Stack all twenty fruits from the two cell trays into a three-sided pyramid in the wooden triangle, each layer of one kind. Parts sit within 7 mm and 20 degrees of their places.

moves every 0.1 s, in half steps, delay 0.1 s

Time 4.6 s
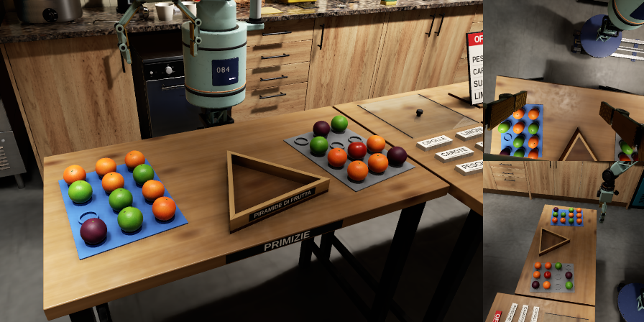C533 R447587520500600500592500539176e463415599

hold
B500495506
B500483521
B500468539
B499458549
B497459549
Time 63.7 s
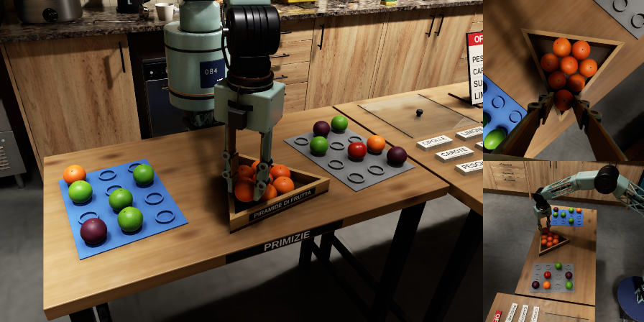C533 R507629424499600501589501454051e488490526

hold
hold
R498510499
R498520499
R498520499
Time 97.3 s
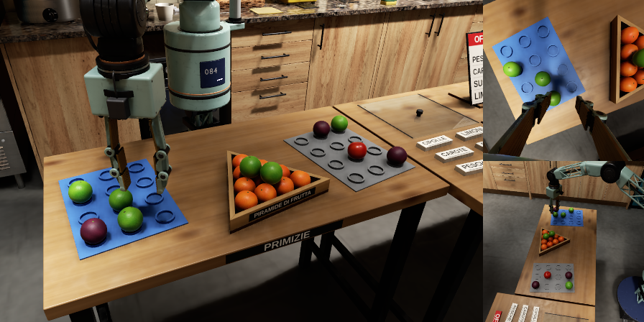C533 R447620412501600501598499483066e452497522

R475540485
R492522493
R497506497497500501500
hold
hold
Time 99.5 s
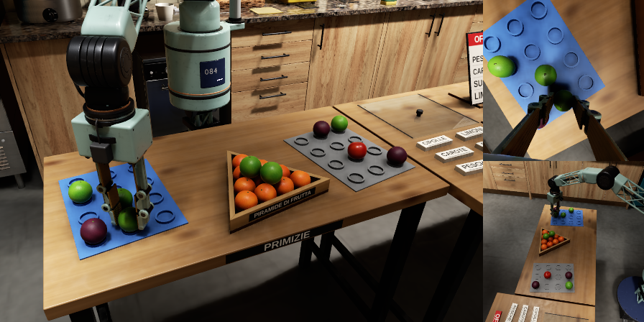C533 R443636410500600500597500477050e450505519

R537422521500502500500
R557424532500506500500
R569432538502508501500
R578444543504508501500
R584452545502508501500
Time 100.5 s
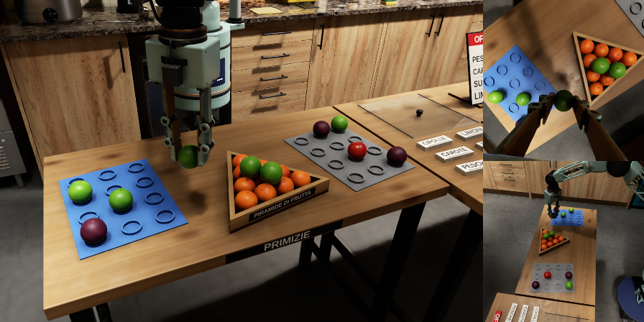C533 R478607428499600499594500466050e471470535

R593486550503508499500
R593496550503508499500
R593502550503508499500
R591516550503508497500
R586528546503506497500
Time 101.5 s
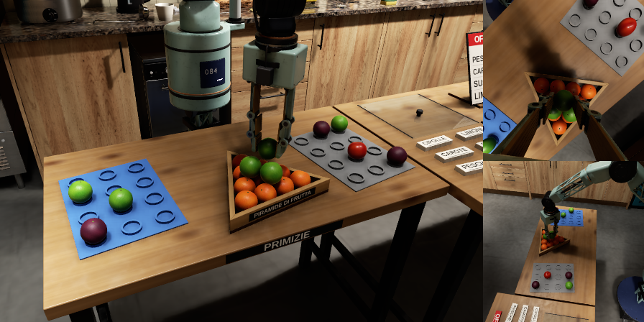C533 R521619452499600500589501454050e497465543

R498508499
hold
hold
R500516500
R500530500
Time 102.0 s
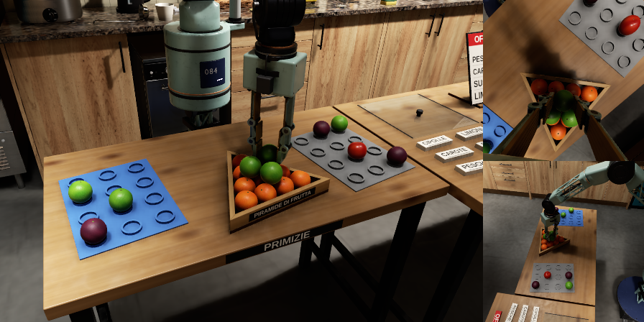C533 R521622452500600500589500454050e497466542

R500528500
R500512500500500500512
hold
hold
hold
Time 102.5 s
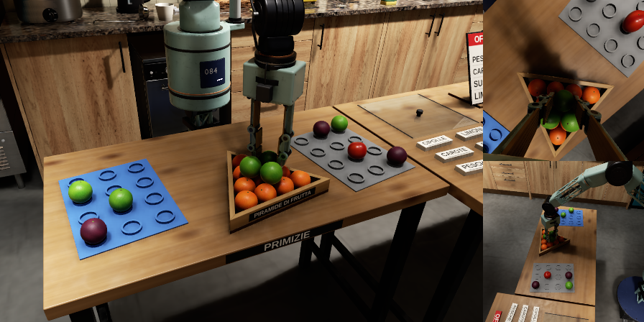C533 R521626451500600500589500454051e497468541

hold
hold
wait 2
R500478500
R496454501500500500505
R475436494
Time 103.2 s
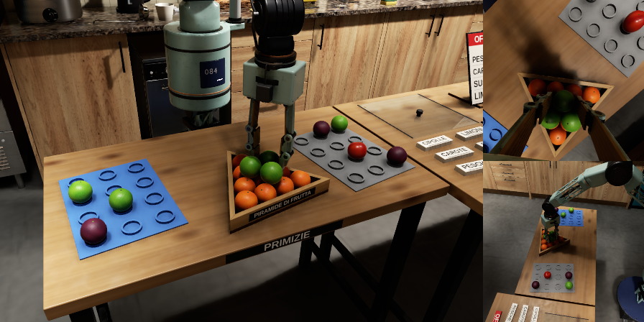C533 R521625451500600500589500454062e497467541

R446440484
R419456477
R401474473
R394490469500498500500
R393496468
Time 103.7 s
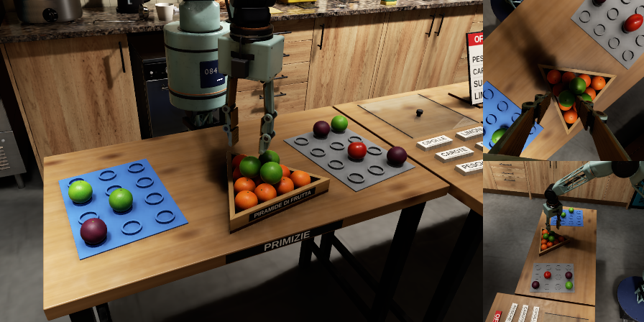C533 R505611447500600500589500454067e486460543

R394502469
R394506469499498502500
R394508471
R394512471
R394516471499498502500
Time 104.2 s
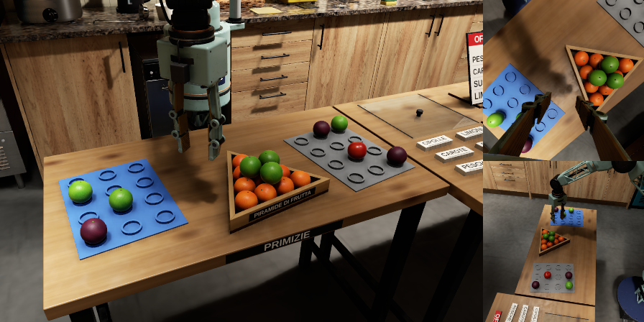C533 R476611439501600500590499456067e469464539

R394518469
R396524469
R400528471
R406534472497498503500
R413542475
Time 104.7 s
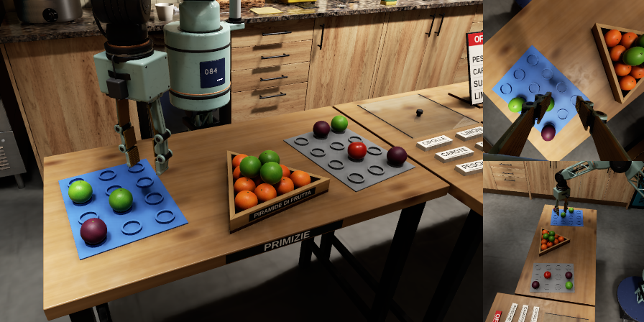C533 R448617431501600501590499457067e453474533

R438544483
R466540488
R489522496
hold
R502498501499500502500
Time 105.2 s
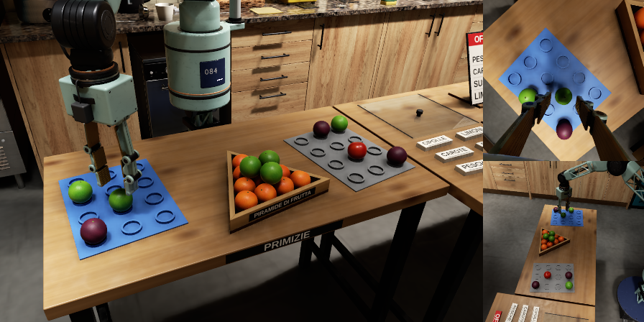C533 R433627427501600500590499457067e444483529

hold
hold
R502522501
R501546498
R501554498
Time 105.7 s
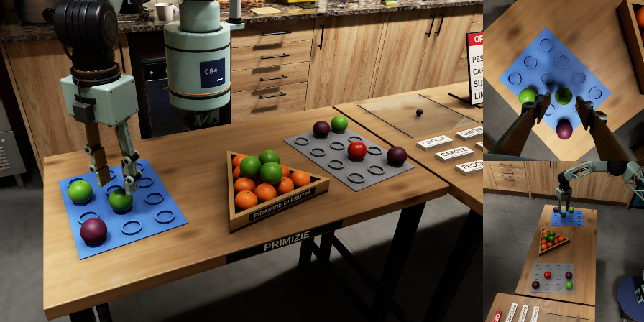C533 R433630427500600500591500457067e445486527

R500540500
R500522500
R500516500498500499481
hold
R499502502
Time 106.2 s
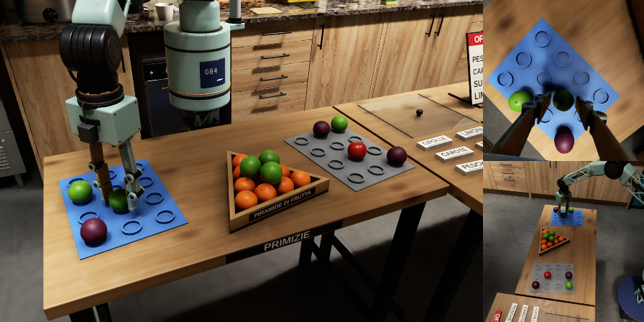C533 R433638427500600500590500457067e444489525

hold
R500502500
hold
hold
hold
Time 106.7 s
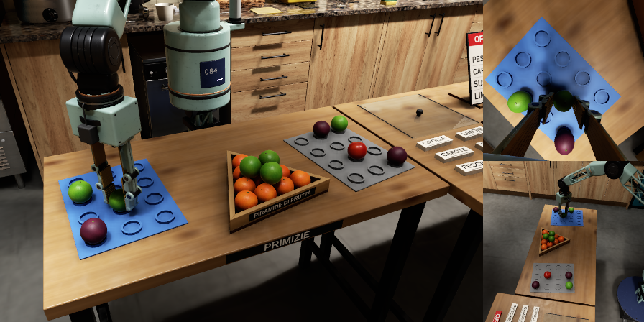C533 R433639427500600500590500457050e444489526

hold
R502478501
R508456501
R533438503
R560440503
R583446505502502501500
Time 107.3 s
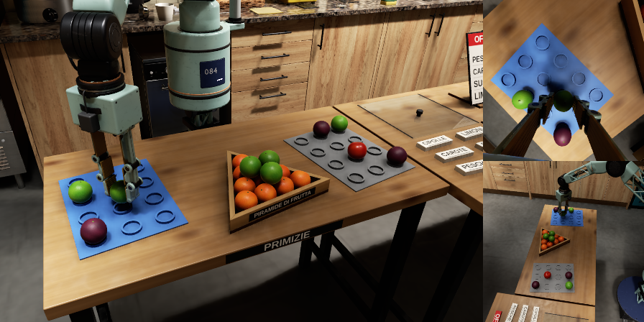C533 R436631427501600499590499457050e446484528

R595454505
R599464506
R601470507502502501500
R604476505
R604480505
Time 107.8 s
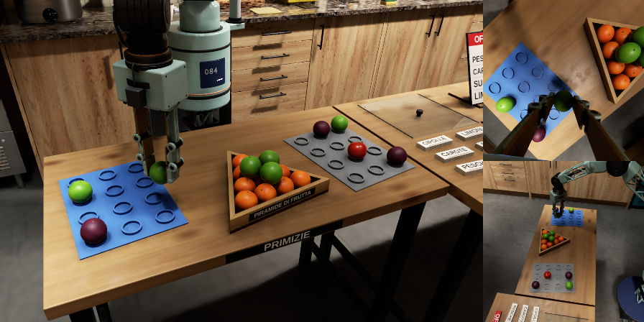C533 R461619428499600499590500456050e462476531

R602484505501502498500
R604486505
R606492506
R606498506501502498500
R599510506
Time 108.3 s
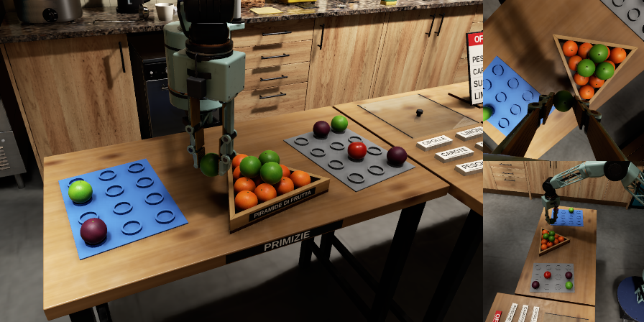C533 R490615430499600500589501455050e478474533

R591520505
R565530503
R534530501
R511520499
hold
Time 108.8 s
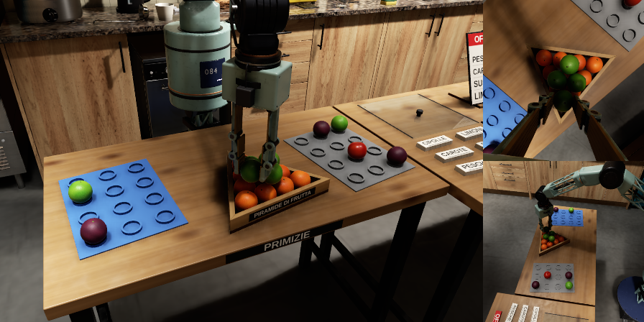C533 R510620431499600500589501454050e490479532

hold
hold
R500516500
R500530500
R500528500
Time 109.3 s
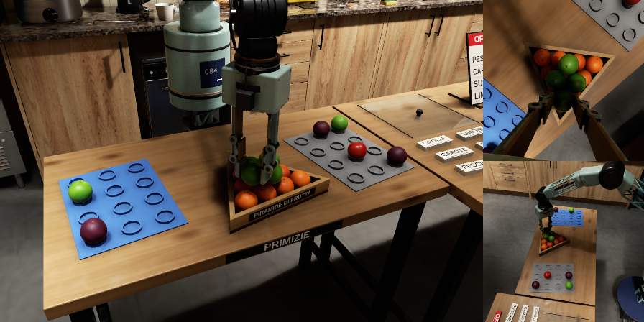C533 R510622431500600500589500454050e490480532

R500512500498500499512
hold
R500500500500500500500
hold
hold
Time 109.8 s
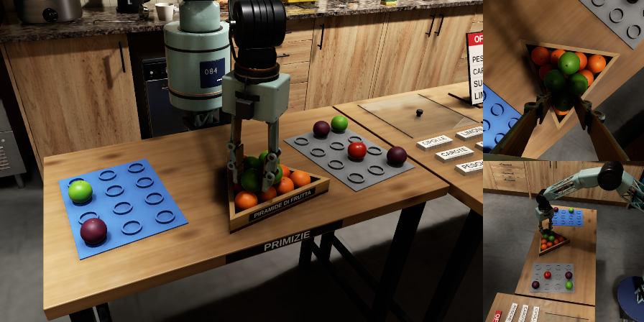C533 R510626431500600500589500454062e490482531

hold
R500478500
R503456503500500500504
R518438523
R533442545
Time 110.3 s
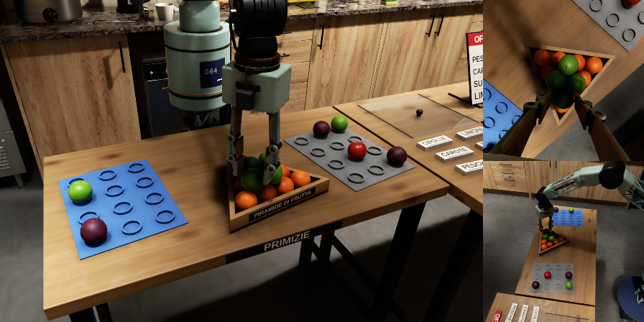C533 R511620431500600499589500454066e490479532

R549452567
R560468579502502501500
R565484588
R565488588
R565492588503502499500
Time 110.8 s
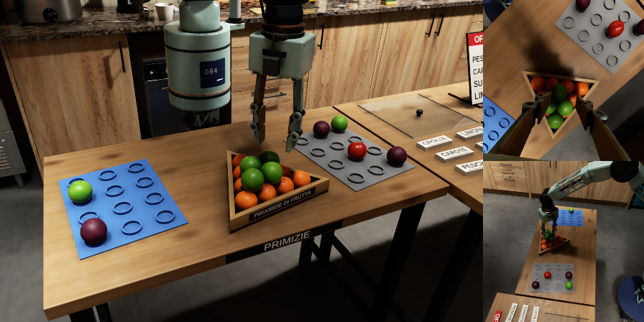C533 R526610451500600498588499453066e497461545

R565496588
R565498588504502499500
R565500588
R565502588504502499500
R565504588
